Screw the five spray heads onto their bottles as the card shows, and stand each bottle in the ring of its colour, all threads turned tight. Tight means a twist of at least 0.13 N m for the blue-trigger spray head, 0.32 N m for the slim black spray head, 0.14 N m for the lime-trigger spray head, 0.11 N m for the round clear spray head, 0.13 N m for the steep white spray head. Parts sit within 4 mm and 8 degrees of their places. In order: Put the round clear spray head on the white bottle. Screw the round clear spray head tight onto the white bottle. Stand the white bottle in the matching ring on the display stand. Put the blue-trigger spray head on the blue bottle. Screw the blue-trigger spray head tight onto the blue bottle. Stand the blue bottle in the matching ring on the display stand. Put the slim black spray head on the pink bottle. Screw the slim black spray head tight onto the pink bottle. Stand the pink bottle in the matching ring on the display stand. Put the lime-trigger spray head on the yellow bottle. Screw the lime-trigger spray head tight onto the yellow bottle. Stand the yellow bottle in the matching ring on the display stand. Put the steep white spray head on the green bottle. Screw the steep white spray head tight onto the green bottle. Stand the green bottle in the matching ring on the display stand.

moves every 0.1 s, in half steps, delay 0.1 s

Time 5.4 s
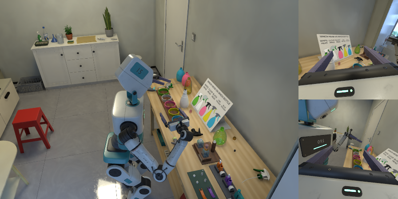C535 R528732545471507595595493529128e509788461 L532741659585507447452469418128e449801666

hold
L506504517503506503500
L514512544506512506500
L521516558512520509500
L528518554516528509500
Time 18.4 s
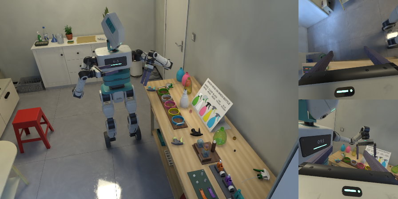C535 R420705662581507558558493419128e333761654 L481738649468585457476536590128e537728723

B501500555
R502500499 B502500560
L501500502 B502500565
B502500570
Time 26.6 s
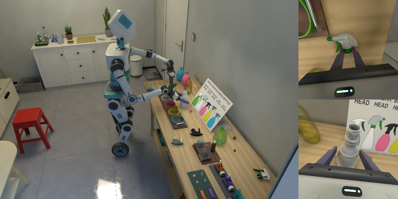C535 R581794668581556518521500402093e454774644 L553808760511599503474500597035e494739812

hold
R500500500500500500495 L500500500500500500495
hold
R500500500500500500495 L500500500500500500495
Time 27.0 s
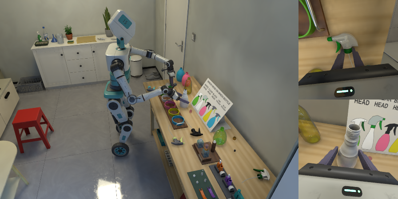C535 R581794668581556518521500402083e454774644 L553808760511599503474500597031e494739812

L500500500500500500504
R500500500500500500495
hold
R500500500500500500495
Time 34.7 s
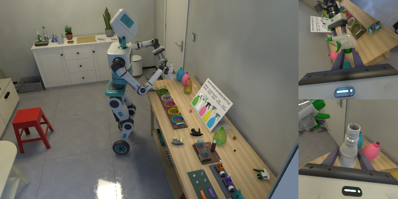C535 R551770765539556573588500453072e474769674 L530753784533565432417554512031e457739877

L500500500
hold
R500500500500498500500
hold
hold
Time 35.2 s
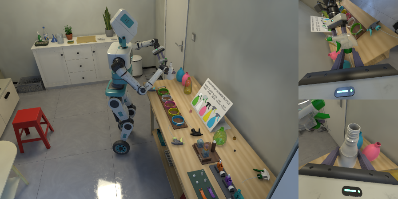C535 R551770765539556573588500453072e474769674 L530752785533565432417554512031e457738877

R500504500 L501498497498500501500
R499530504 L510486488489496506500
R498560507 L522472477478490510500
R500574506 L526466471472488512500
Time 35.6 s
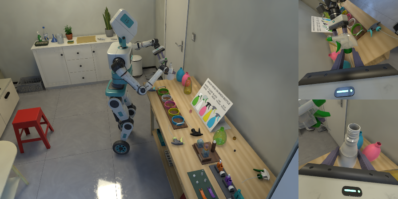C535 R551773765539556573588500453072e474770674 L531751784532563430416553509031e458739876

R499572504 L528464471471488513500
R499560503 L530462470471488513500
R500548500 L530460470469488513500
R500538500 L530460470469488513500
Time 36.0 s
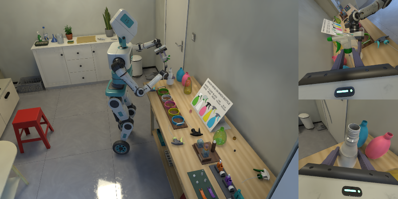C535 R551788767539556573588500453072e468774674 L537744777533551421411544491031e462743872

R500530500 L530462470471488515500
R500516500 L530462470471488515500
L530462470471488513500
L530462472469486513500
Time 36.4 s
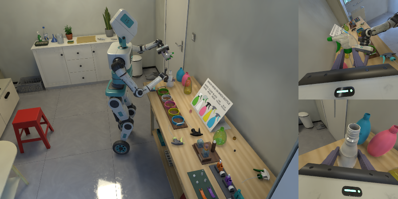C535 R551794766539556573588500453072e467776674 L544735771536536414408530474031e466747868

L530462472469486513500
L530462472471488513500
L529462475472488512500
L526466478474490511500
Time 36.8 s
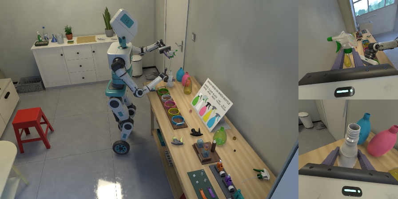C535 R551794766539556573588500453072e467776674 L550727764541520411409513461031e470751863

L521474482478492510500
L513486489488494507500
L505494496496498501500
hold
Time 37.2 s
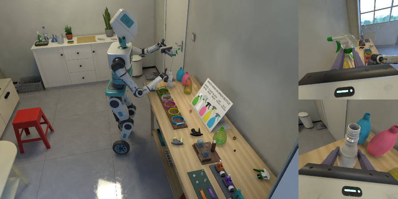C535 R551794766539556573588500453072e467776674 L555721760546509412411500454031e472753859

hold
hold
L496516501
L494530502
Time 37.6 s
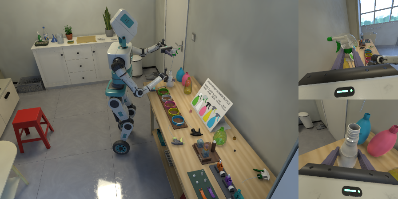C535 R551794766539556573588500453072e467776674 L555721760546509412411500454031e473753859

L496534501500498500500
L496534499
L492544496
L490552495
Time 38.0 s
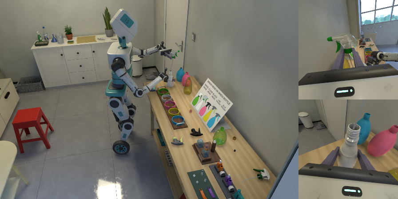C535 R551794766539556573588500453072e467776674 L554729760547509412412500453031e469756860

L488558496
L488562496
L490562495
L490562495
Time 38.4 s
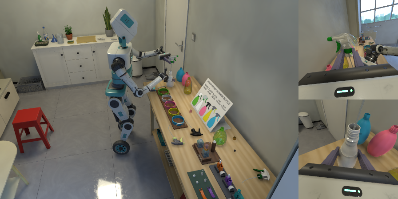C535 R551794766539556573588500453072e467776674 L551742760547509412412500453031e463762859

L490560495
L492560496
L495554498
L495546498
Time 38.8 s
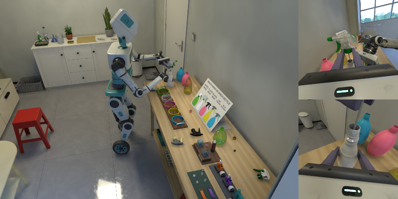C535 R551794766539556573588500453072e467776674 L549755759546509412412500453031e457767857

L497528499
hold
hold
hold
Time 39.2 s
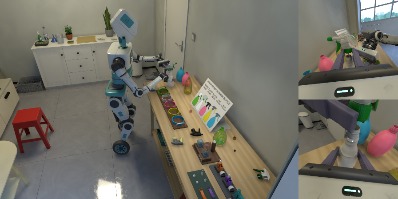C535 R551794766539556573588500453072e467776674 L549760758546509412412500453031e455770856

hold
L501514502
L501526504502502499500
L501524504
L501518502
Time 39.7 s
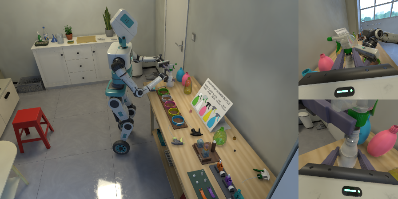C535 R551794766539556573588500453072e467776674 L549763759546510412411501454031e454771855

L501516502
L500514500
hold
hold
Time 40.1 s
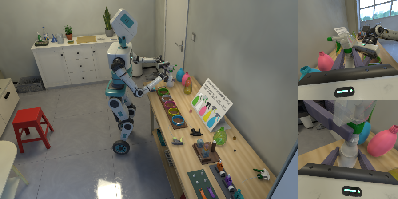C535 R551794766539556573588500453072e467776674 L549766759546510412411501454031e453772854

L500504500500500500510
L500504500500500500507
hold
hold
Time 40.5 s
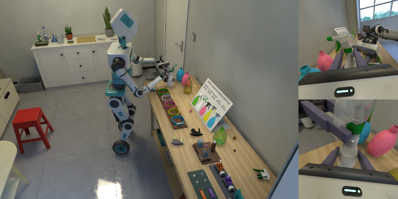C535 R551794766539556573588500453072e467776674 L549767759546510412411501454041e453773854

L499498504
L487492528
L475482554501500502532
L477456559505502509500
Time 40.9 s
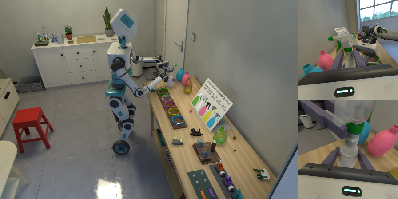C535 R551794766539556573588500453072e467776674 L547766763546510412411501454038e451772855

L487430553511506517500
L499412543512506521500
L503406537514506522500
L506402534515506524500
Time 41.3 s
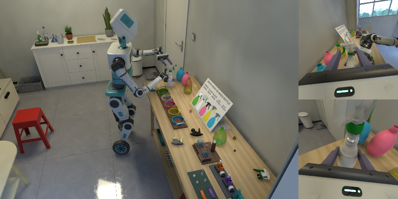C535 R551794766539556573588500453072e467776674 L545750774541522411410492457069e453758868

L507402536513506525500
L506402534513506525500
L504402535515506524500
L500402530516506526500
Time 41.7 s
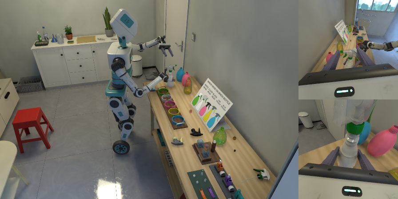C535 R551794766539556573588500453072e467776674 L546728782531539413411480459070e466742871

L494404524517506528500
L483412511517502530500
L471422498518500532500
L462438484520496531500
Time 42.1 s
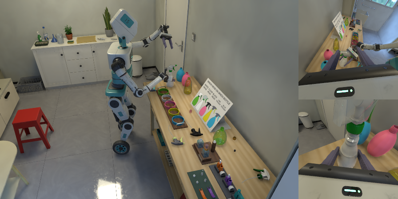C535 R551794766539556573588500453072e467776674 L543708786518555418416465458070e480725865

L454452472520494531500
L446464462518492532500
L441474455518492532500
L441484449517490530500
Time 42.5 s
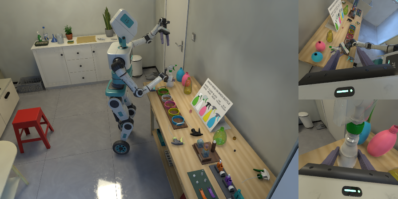C535 R551794766539556573588500453072e467776674 L533699779506569428428453449070e488711857

L442490446517486530500e513452472
L450498450518484527500e508454476
L460506455520482525500e511462471
L476518462519480523500
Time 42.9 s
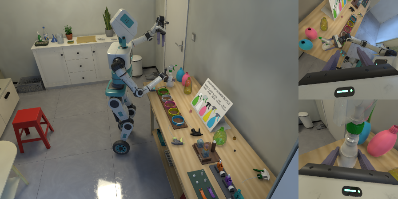C535 R551794766539556573588500453072e467776674 L521697768498579438445447435070e492701850

L490526467520478520500e508472474
L504534475521474518500e501468480
L515542482520472514500e504480482
L526550489520472510500e509492478
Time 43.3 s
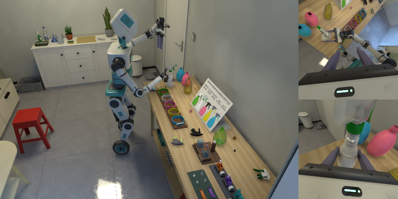C535 R551794766539556573588500453072e467776674 L520704762495587451467453419070e494694844

L536554493522472507500e510494475
L542556498522472507500
L544560499521470505500
L547562500520470503500
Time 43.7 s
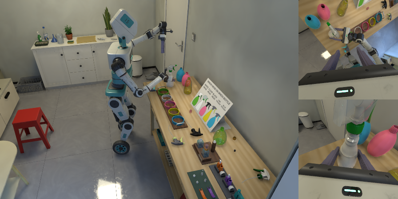C535 R551794766539556573588500453072e467776674 L528716760498594465488465407070e496692839

L548560502522470503500
L546560503523470504500
L545560501523470504500
L545560501522470503500
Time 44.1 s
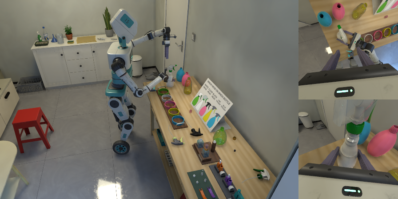C535 R551794766539556573588500453072e467776674 L538729761501598482511482402070e499693832

L543558501520472503500
L539550501518476504500
L530546502516480503500
L517556500511488500500
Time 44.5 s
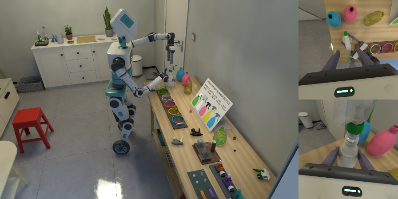C535 R551794766539556573588500453072e467776674 L547741761500600497531497405070e502694821

L506570500
L502578499499500498500
L501578502
L500566500
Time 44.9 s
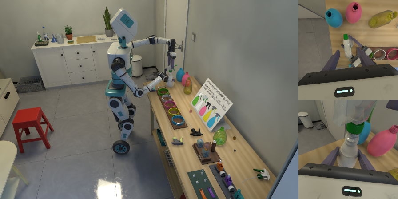C535 R551794766539556573588500453072e467776674 L548756761500600500534500406070e503701819

L499550498
L500526500
L501508502
L500500500
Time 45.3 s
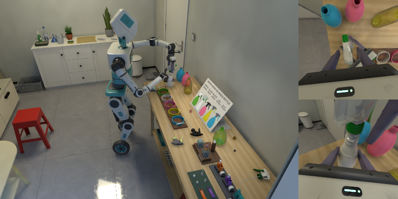C535 R551794766539556573588500453072e467776674 L548765761500600500534500406070e504706821

hold
L500500500500500500492
hold
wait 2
L500498500500500500492
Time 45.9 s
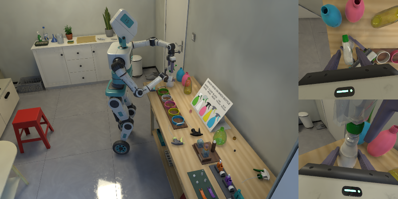C535 R551794766539556573588500453072e467776674 L548765761500600500534500406062e504706821

hold
L500500500500500500492
hold
L500500500500500500492
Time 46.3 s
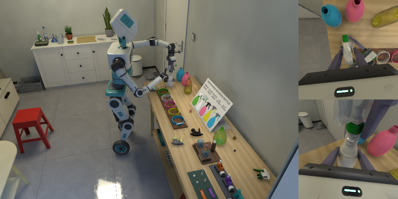C535 R551794766539556573588500453072e467776674 L548765761500600500534500406046e504706821

hold
L500500500500500500492
hold
L500500500500500500492
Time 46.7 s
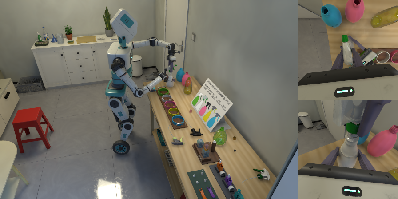C535 R551794766539556573588500453072e467776674 L548765761500600500534500406031e504706821

hold
L500500500500506500500
L500500500500542500500
L500502500500582500500
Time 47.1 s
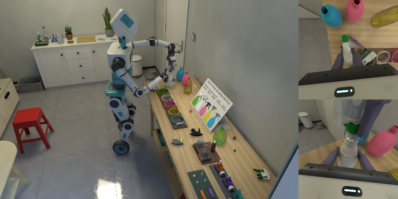C535 R551794766539556573588500453072e467776674 L548765761500600500533500406031e504706821

L500502500500600500500
L500502500500604500500
L500502500500604500500
L500502500500604500500
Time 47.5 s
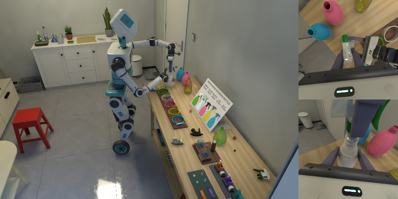C535 R551794766539556573588500453072e467776674 L548765761500600500465500406031e504707821

L500500500500604500500
L500500500500602500500
L500500500500602500500
L500500500500604500500
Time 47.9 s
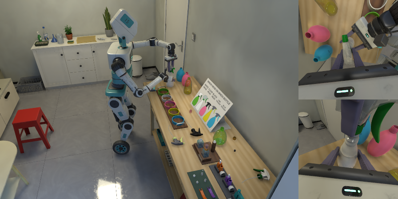C535 R551794766539556573588500453072e467776674 L548765761500600500410500457031e504707821

L500500500500604500500
L500500500502604499500
L500500500502604499500
L501500502500604500500
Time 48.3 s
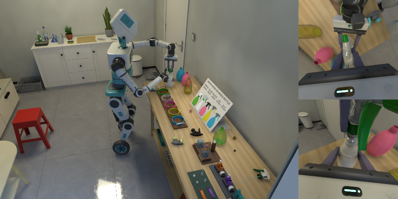C535 R551794766539556573588500453072e467776674 L548766761500600500406500534031e504708821

L501502502500602500500
L501502502500602500500
L500502500502604499500
L500502500502604499500
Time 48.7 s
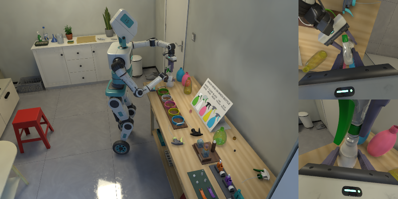C535 R551794766539556573588500453072e467776674 L548766761500600499456500590031e504708821

L500502500502604499500
L501502502500604500500
L500502500500604500500
L500500500500596500500
